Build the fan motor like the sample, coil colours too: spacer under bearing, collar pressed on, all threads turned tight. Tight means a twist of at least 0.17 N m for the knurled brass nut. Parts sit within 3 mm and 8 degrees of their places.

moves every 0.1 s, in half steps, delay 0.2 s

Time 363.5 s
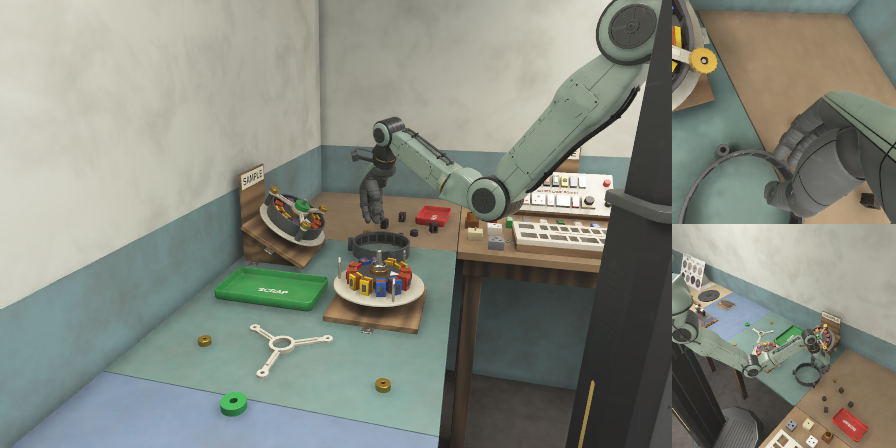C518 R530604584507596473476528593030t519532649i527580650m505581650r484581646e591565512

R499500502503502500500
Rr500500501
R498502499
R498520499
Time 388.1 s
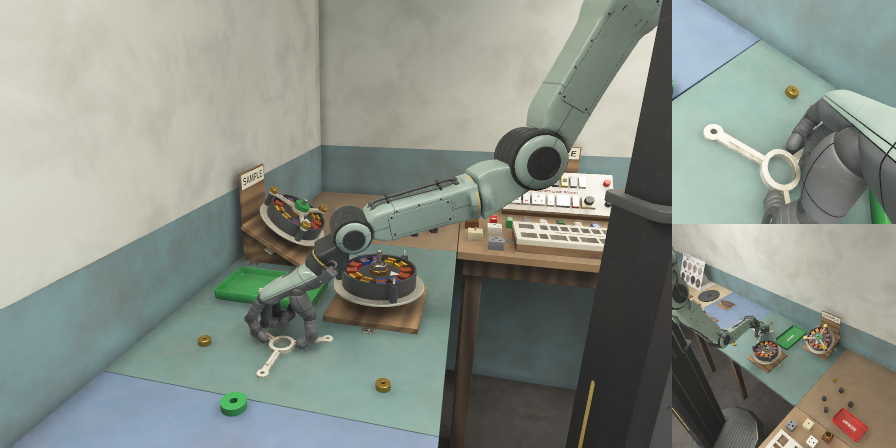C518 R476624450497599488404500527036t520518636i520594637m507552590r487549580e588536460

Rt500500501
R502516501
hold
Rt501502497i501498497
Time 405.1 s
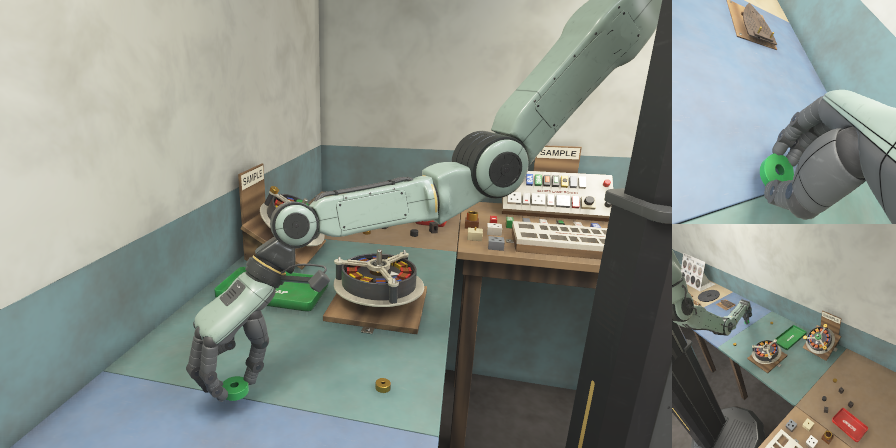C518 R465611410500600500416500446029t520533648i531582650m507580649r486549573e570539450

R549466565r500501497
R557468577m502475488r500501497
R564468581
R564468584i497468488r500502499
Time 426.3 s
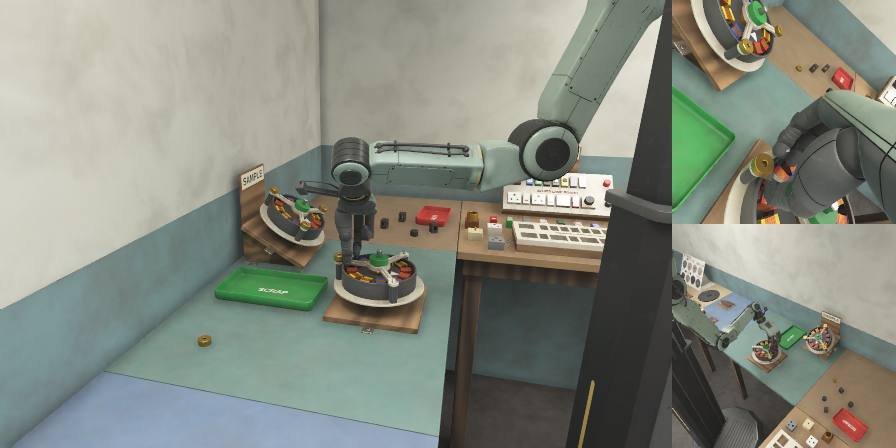C518 R509597499499600500519500598031t519531649i531581650m508580650r486548580e591533466

R468498450t510510499
R529500452t503503500
R575496474t500501500
R574502512t499499500
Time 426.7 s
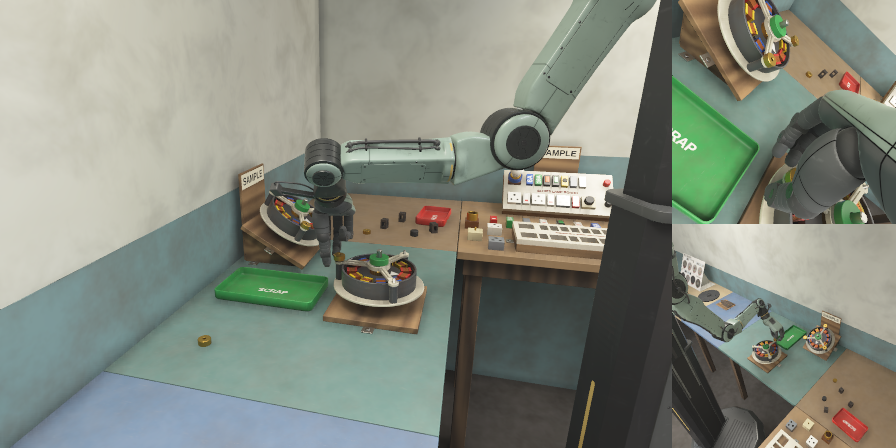C518 R499597494500600500519500598032t520532648i531581650m509585651r486548580e585530464

R536502548m499495498
R477500550m500499500
R428502528
R427500487m500501500
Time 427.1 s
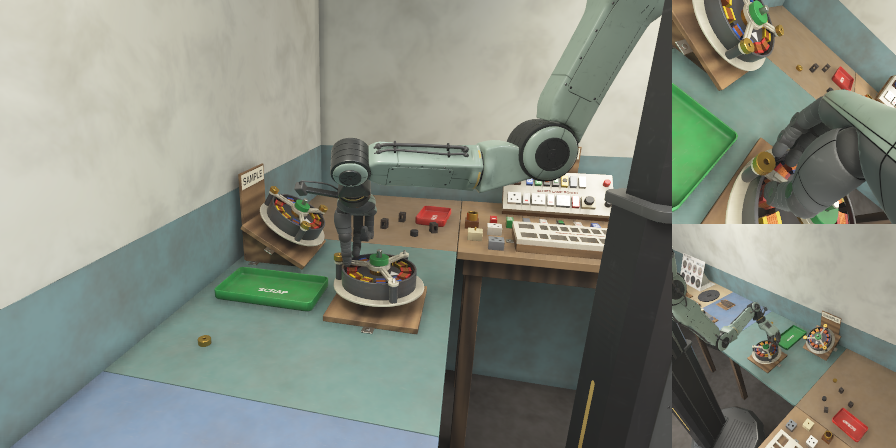C518 R510597499499600500519500598030t520531648i531581650m508580649r486548580e592533466

R455496453t510510500
R519500449
R572496469t500501500
R580500504m499493499
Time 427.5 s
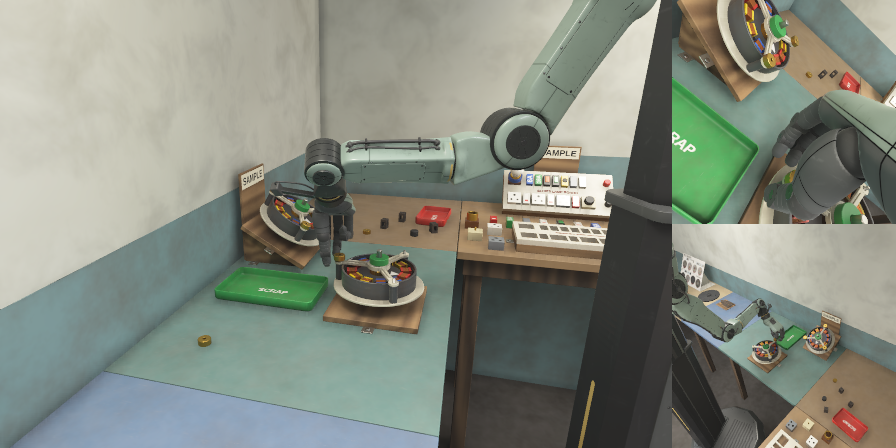C518 R498597494500600500519500598031t520531649i531580650m508583650r486548580e584529464

R546502542m499493498
R487502553m500499500
R433502535
R425500496
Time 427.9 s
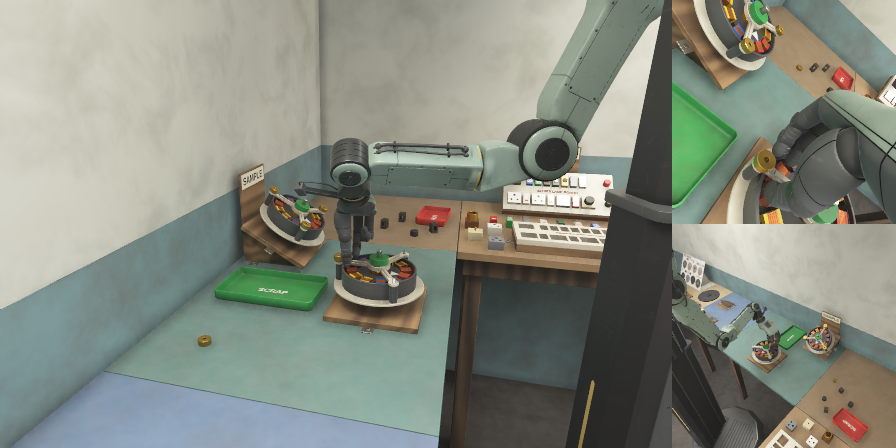C518 R511597498499600500519500598030t519532649i531581650m508580649r486548580e593533466

R447496457t512508500
R507500448t505506500
R564498466t501502500
R584500496t499500500
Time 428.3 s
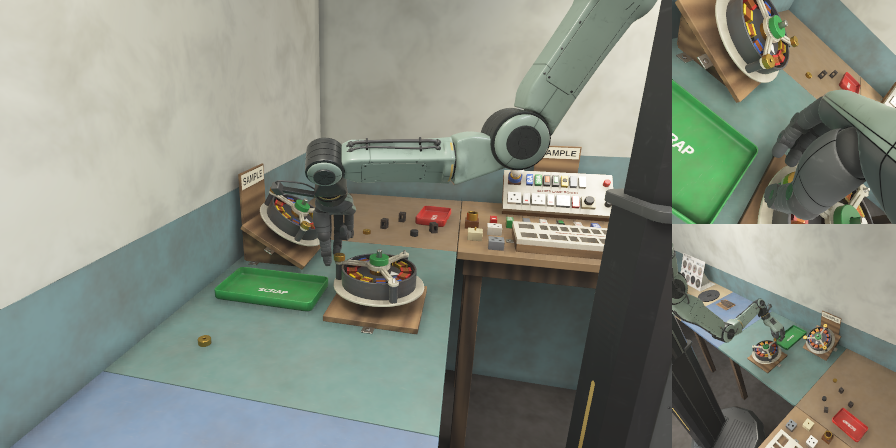C518 R498597495500600500519500598031t520531649i531581650m508581650r486548580e584529464

R552500535m499491498
R500500553i499495499m500498499
R444502540i500499500
R425502506m500501500
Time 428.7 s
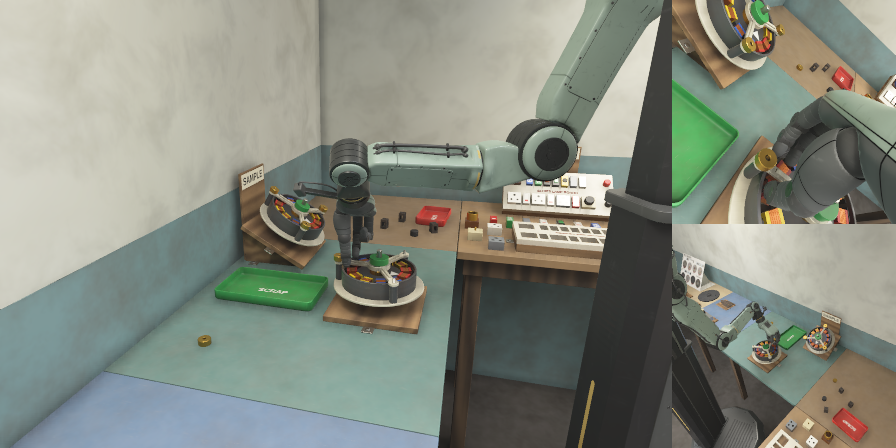C518 R510597498499600500519500598030t520532649i531581650m508580650r486548580e593533465

R441498465t510507500
R493500447t506507499
R553498460t501502500
R584498489
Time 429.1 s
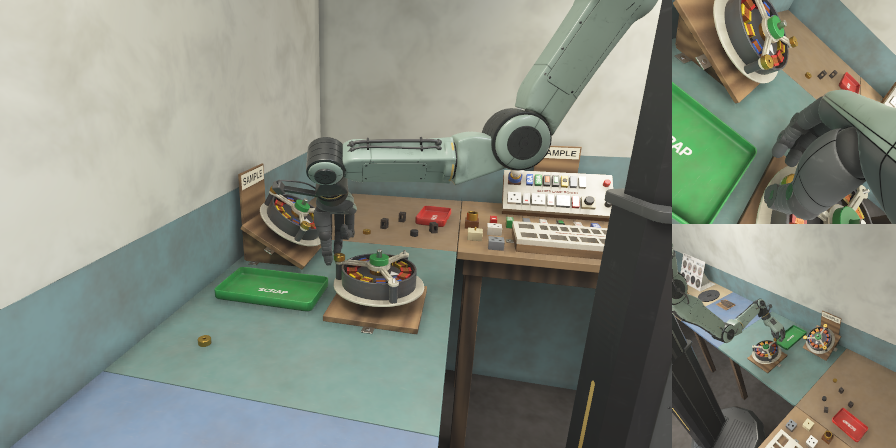C518 R498597495500600500519500598030t520531649i531580650m508581650r486548580e583529464

R562502527t499499500m499490498
R513502553i498494499m500497500
R453502545i499499500
R428502518m500501500
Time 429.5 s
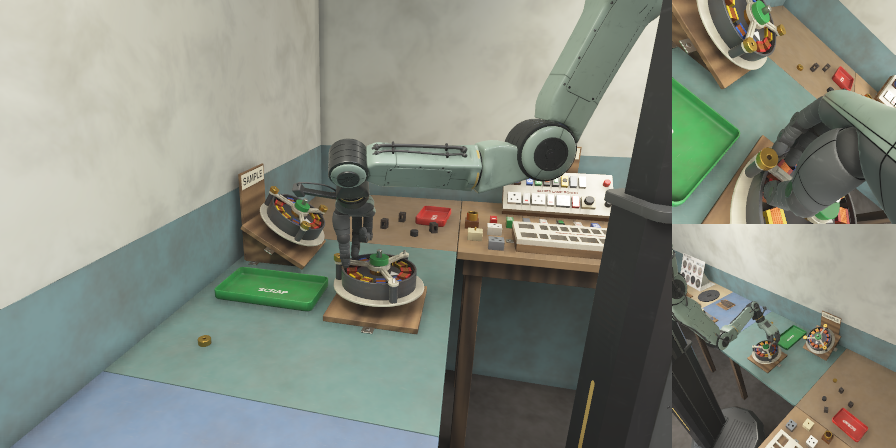C518 R511597497499600500519500598030t520532649i531581650m508580650r486548580e594534465

R453498489t508505500
R497498475t508510500
R524498478t502503500
R527496491t500501500
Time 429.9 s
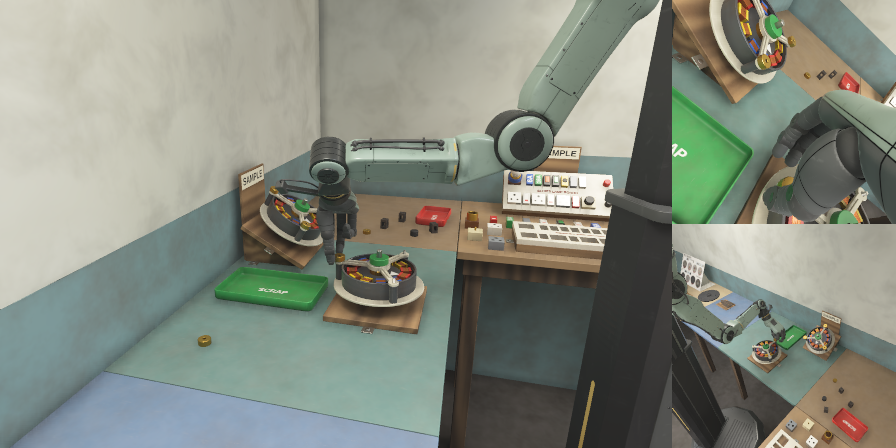C518 R500597499500600500519500598031t519530649i530581650m508581650r486548580e585530465

R515498497
Rt499499500
hold
hold
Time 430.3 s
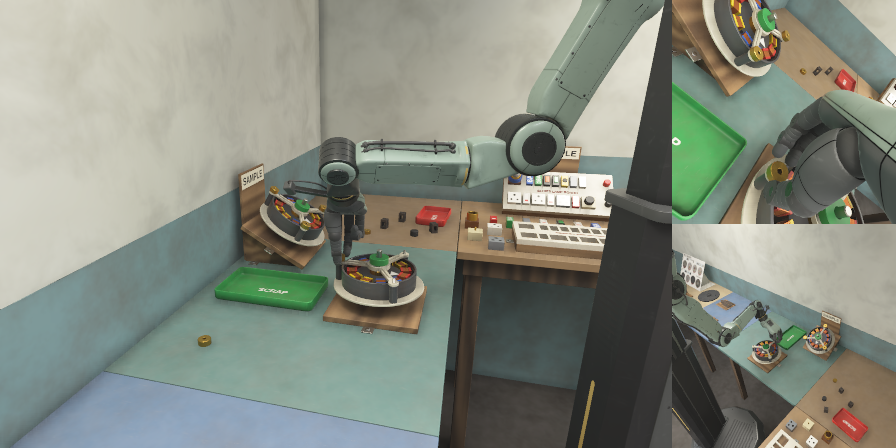C518 R505597497499600500519500598029t520532649i530581650m508581650r486548580e589532465

R523500513
R535498524
R492500524
R439500514t500503499
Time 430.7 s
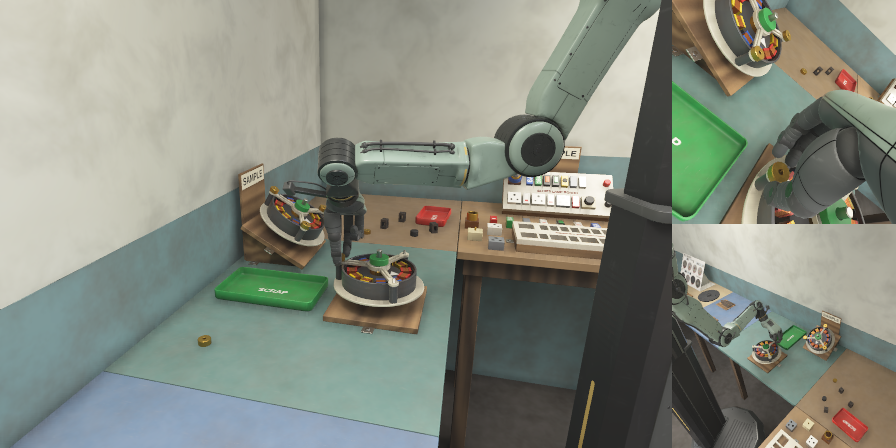C518 R507597498500600500519500598033t520529649i530581650m508581650r486548580e593533465

R432500481t505507499
R462500451t507511499
R526500452t502503500
R578496474t500499500
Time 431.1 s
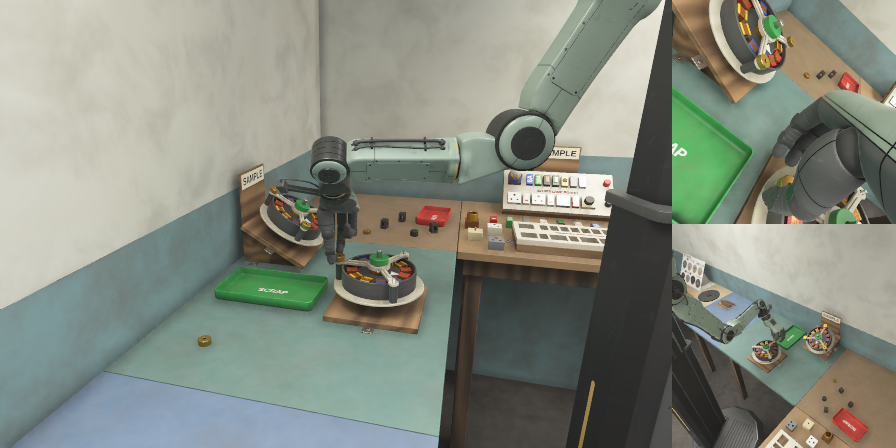C518 R498597497500600500519500598030t519531648i530581650m508581650r486548580e582528464

R579500512m498492498
R539502548m499493498
R474502551i500497499m500499500
R427504527
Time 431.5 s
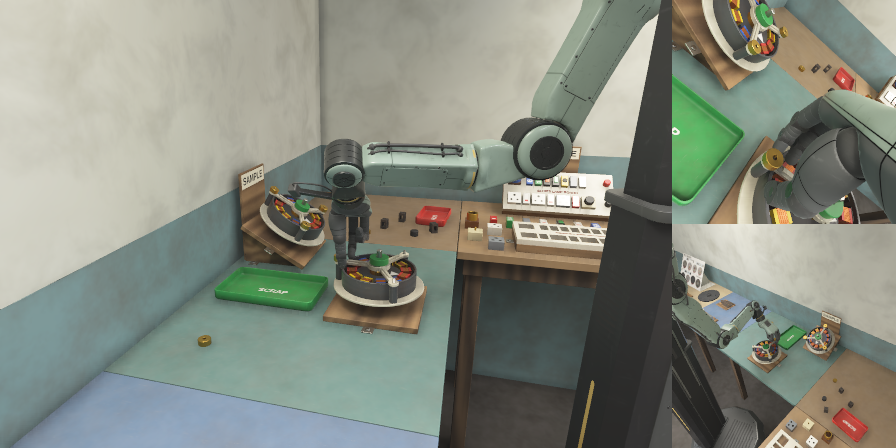C518 R510596496499600500519500598031t520532648i531582650m508581650r486548580e594534465

R427500487
R457496454t509509500
R521498450
R572496469t500501500
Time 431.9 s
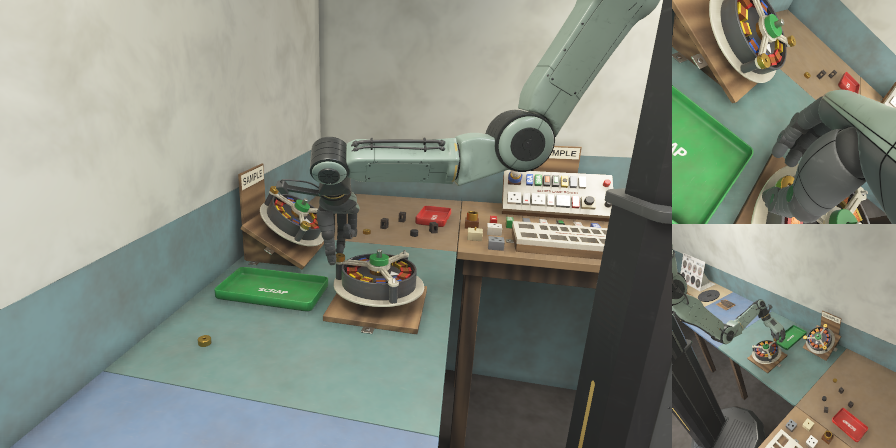C518 R498597497500600500519500598032t519530648i531580650m508580650r486548580e582528464

R580502504
R544502541m499492497
R485502552i499495499m500498499
R435502536i500499500m500501500
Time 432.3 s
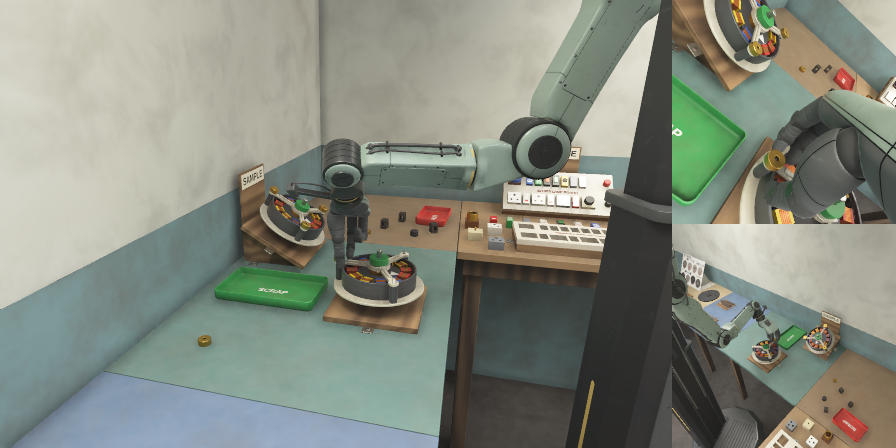C518 R510597495499600500519500598031t520532649i531582650m508581650r486548580e594534465

R427500497m500501501
R449498458t510509500
R506500446
R562496465t501501500
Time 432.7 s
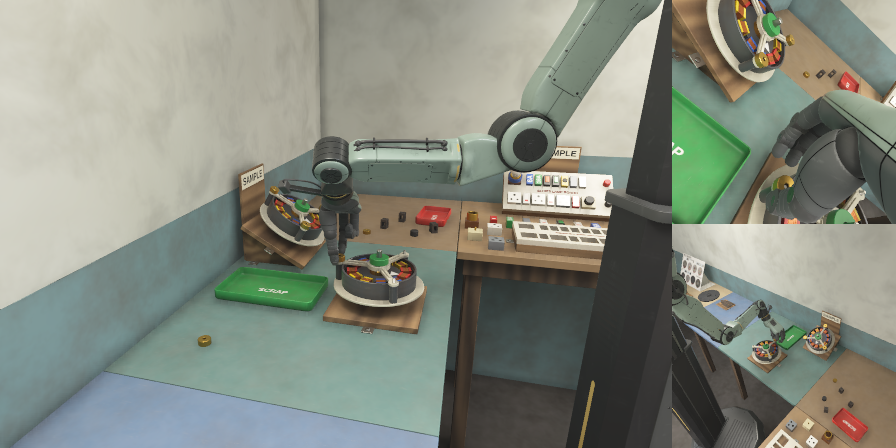C518 R499597498500600500519500598032t518530649i531580650m508581650r486548580e582528465

R577500491
R535500514m499490497
R495502524i498494499m500498499
R474502518i499496499
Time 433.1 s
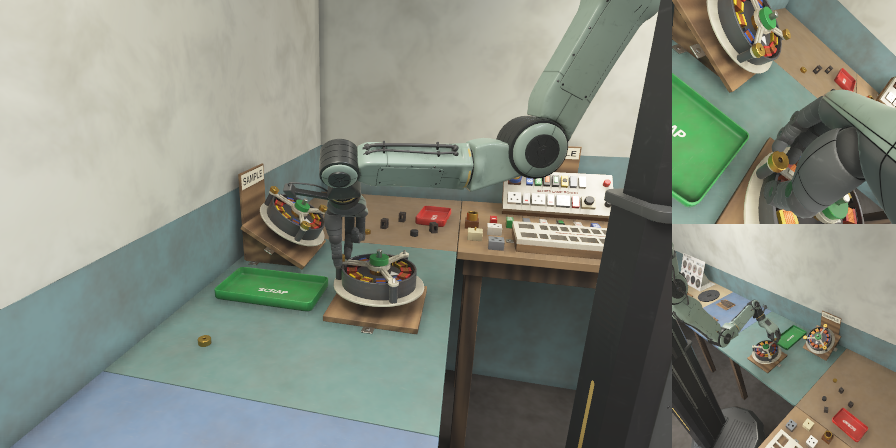C518 R508597493499600500519500598032t520532649i532585651m508581650r486548580e592533464

R478502509i499499500
hold
Ri500501500
R503498500
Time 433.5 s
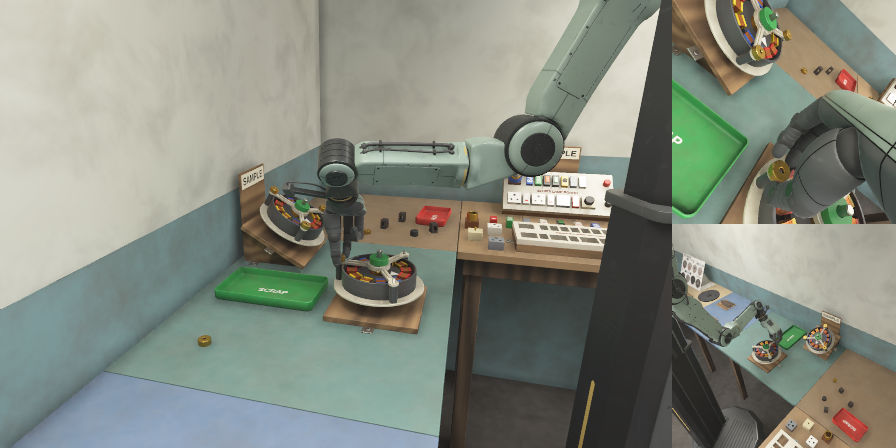C518 R504597496500600500519500598029t520532649i530580650m508580650r486548580e588531465

hold
hold
hold
R500500500500486500500
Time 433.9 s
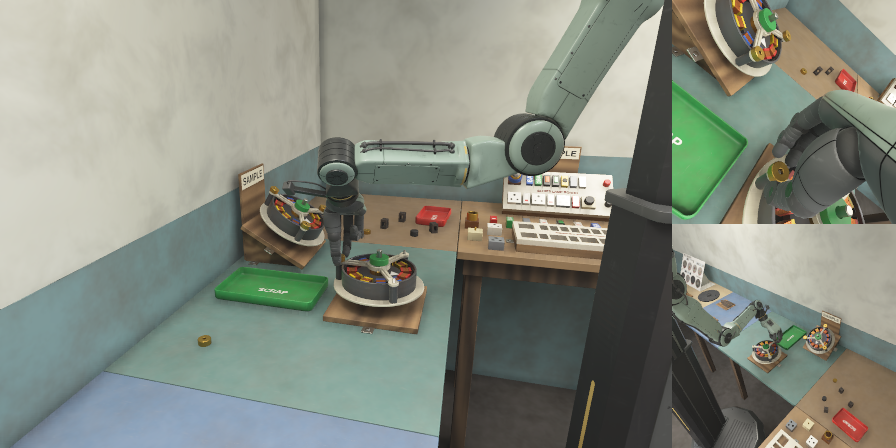C518 R504597496500600500519500598029t520532649i530580650m508580650r486548580e588531465

R502500501500468500500
R502500501500446500500
R502500501500428500500
R502500501502422501500
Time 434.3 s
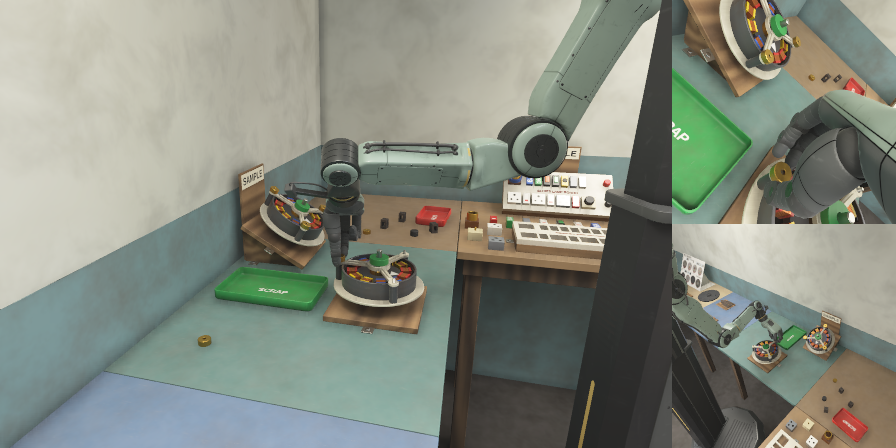C518 R504597497500600500502500600029t520532649i530580650m508580650r486548580e595534465

R500500500500426503500
R501498498500450503500
R502498501500480503500
hold
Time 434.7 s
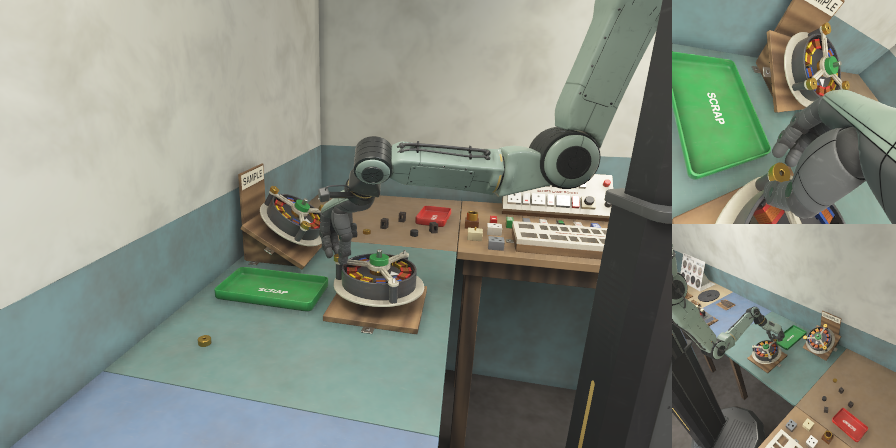C518 R504597497500600500450500586030t520532649i530580650m508580650r486548580e609538466

R498502499500500500500
Rt499501500
Rt499504500i500497500m500496500
Rt500505500i500496500
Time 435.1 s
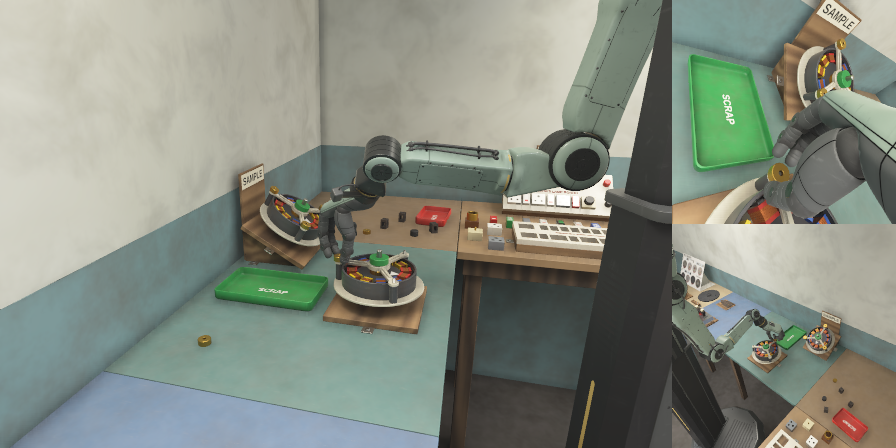C518 R504597496500600500446500584030t520532649i530580650m508580650r486548580e610538466

Rt500505500m500495500
Rt500499500i500496500m500495500
Ri500496500m500495500
Ri500496500m500495500
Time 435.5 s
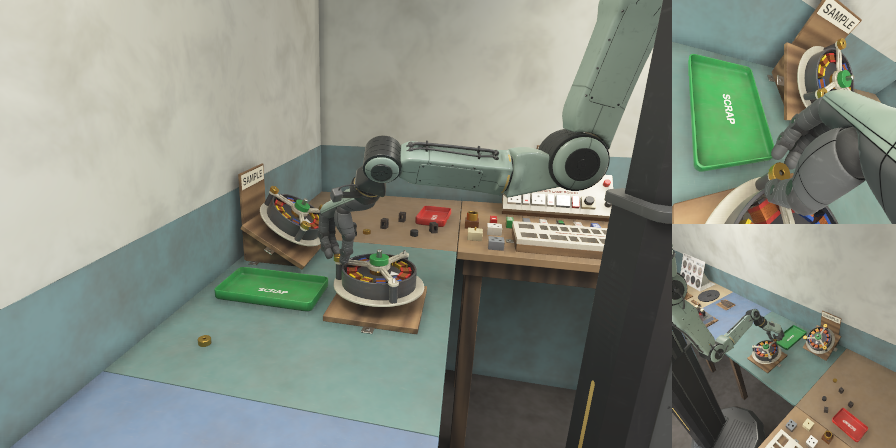C518 R504597496500600500446500584022t520535649i530577650m508575650r486548580e610538466

Ri500496500m499500500
Ri500496500m500501500
Ri500496500
Ri500496500
